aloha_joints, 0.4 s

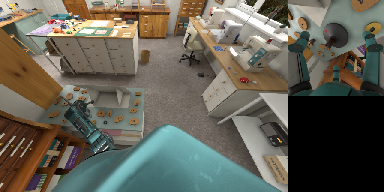R joints 3 31 72 -29 -52 -119, 692 -62 888, 43 8 -90, -61 76 -23, 148, tips 0 -83 153, 72 41 153, -72 41 153. Torso joints 694. Base. Head -54 53. Camera 73 -60 1581, 35 -49 -80, -81 -58 0
[0.057, 0.545, 1.249, -0.506, -0.916, -2.086, 1.00, 0.000, -0.083, 0.153, 0.072, 0.041, 0.153, -0.072, 0.041, 0.153, 0.694, 0.000, 0.000, 0.000, -0.951, 0.931]

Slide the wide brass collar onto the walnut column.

[0.067, 0.531, 1.269, -0.466, -0.954, -2.196, 0.98, 0.000, -0.077, 0.152, 0.069, 0.041, 0.153, -0.069, 0.040, 0.153, 0.694, 0.000, 0.000, 0.000, -0.951, 0.931]
